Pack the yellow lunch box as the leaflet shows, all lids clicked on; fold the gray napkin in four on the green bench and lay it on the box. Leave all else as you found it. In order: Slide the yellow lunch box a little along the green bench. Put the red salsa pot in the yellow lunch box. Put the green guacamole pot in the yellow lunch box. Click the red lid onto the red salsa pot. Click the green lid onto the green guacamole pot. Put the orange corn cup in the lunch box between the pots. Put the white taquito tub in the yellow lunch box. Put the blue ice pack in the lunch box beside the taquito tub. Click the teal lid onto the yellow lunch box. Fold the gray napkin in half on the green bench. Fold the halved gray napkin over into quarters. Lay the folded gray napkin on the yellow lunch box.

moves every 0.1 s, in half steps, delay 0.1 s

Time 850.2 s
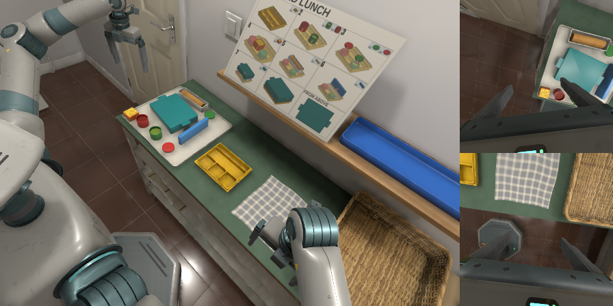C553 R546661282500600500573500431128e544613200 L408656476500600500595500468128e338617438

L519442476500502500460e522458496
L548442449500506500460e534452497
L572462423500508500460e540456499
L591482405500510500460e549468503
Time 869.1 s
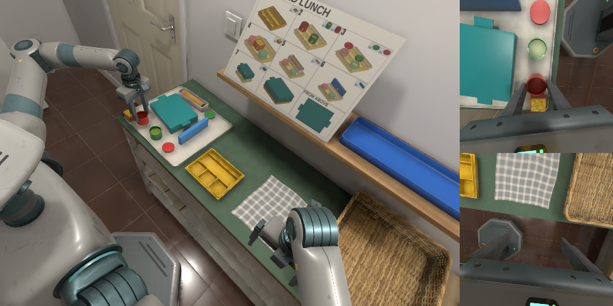C553 R546661282500600500573500431128e544613200 L422688435500600500446500416053e337630440

L586444425e605450517
L599470414e620462517
L605486409e629470514
L606494405e635472507
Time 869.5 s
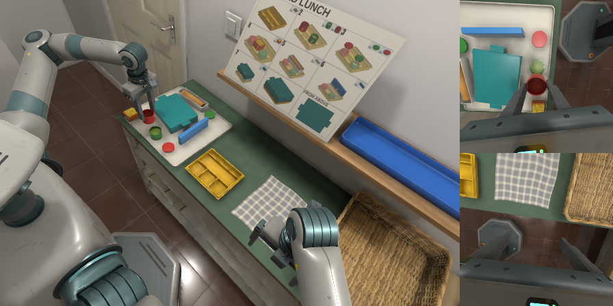C553 R546661282500600500573500431128e544613200 L434678425500600500446500416053e352622443

L606498405e639474500
L606498405e639476494
L606498405e641478486
L606498405e641478478
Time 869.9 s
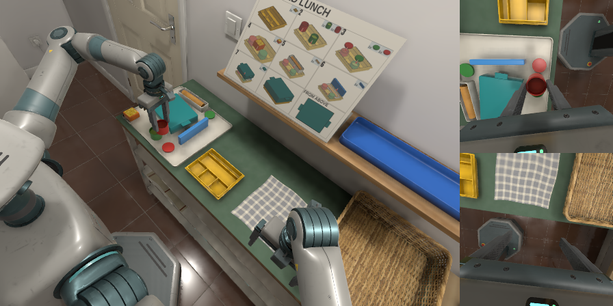C553 R546661282500600500573500431128e544613200 L451677410499600500446500416053e374617443

L606500405
L606500405
L605502407
L603508409
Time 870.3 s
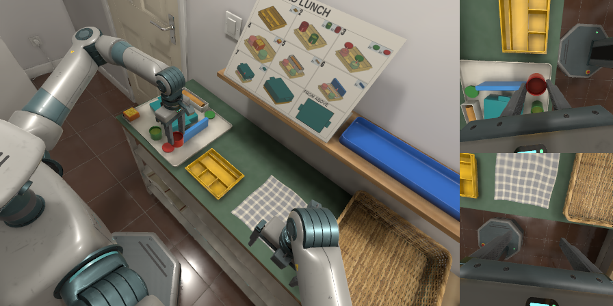C553 R546661282500600500573500431128e544613200 L468677395499600500446500416053e396614439

L597520413
L580536429e601514458
L558548448e573518469
L534548468e547524482
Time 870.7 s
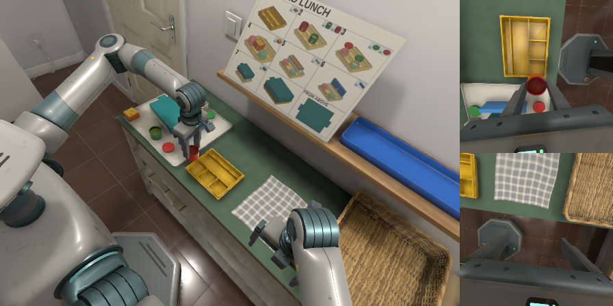C553 R546661282500600500573500431128e544613200 L484680381499600500446500416053e416614432

L515540483
L504524493
hold
L498504499
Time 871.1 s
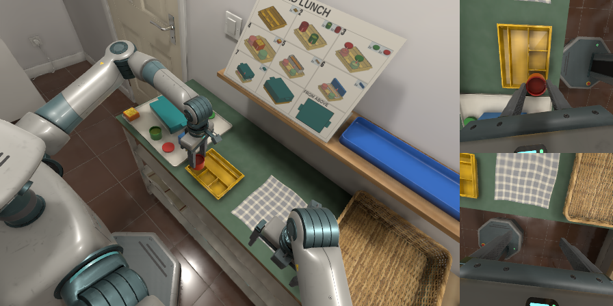C553 R546661282500600500573500431128e544613200 L489687377500600500446500416053e422617430

L498500499
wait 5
L496498501
hold
hold
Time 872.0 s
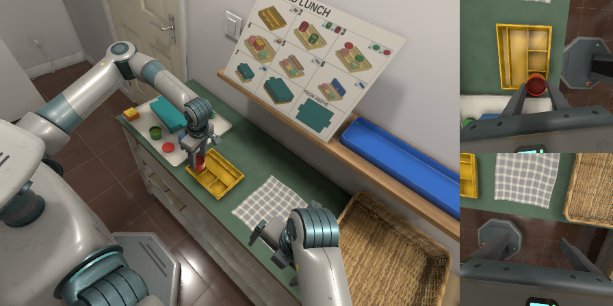C553 R546661282500600500573500431128e544613200 L489688377500600500446500416053e422618430

hold
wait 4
L496502501
L496506501
L496516501
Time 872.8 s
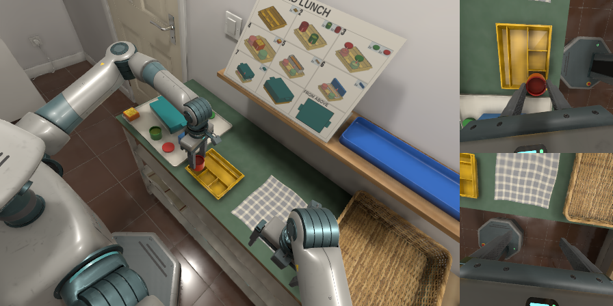C553 R546661282500600500573500431128e544613200 L489688377500600500446500416053e422618430

L496526499
L498534499
L498536499
L498530499
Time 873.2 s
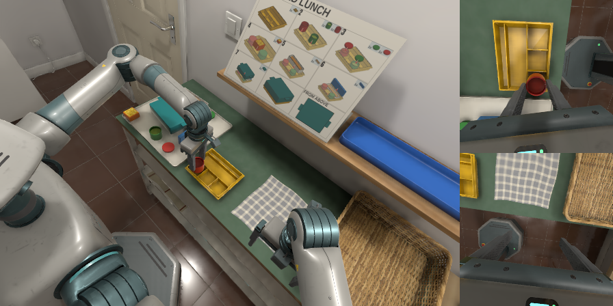C553 R546661282500600500573500431128e544613200 L489692377500600500446500416053e422620430

L496524499501500498500
hold
hold
hold
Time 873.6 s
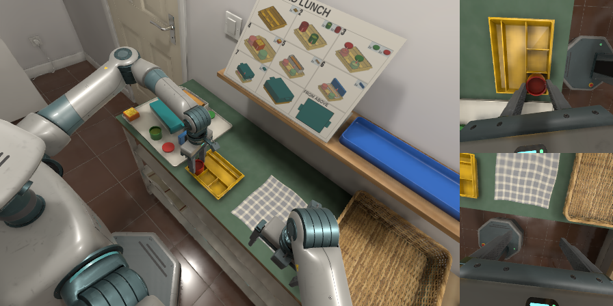C553 R546661282500600500573500431128e544613200 L489696377500600500446500416053e422623431

hold
L498498499500500500515
hold
hold
hold
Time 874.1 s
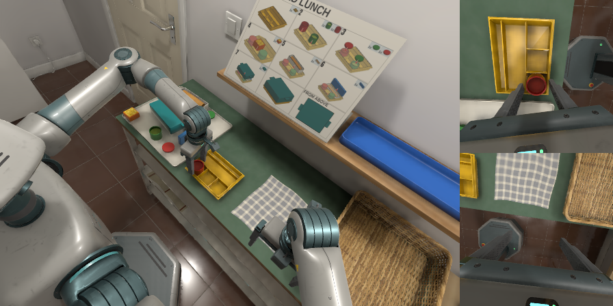C553 R546661282500600500573500431128e544613200 L489696377500600500446500416068e422623431

hold
L498498501
L498490501
L495462503
L487430509
L465418529e455452512
L436424550e424458526
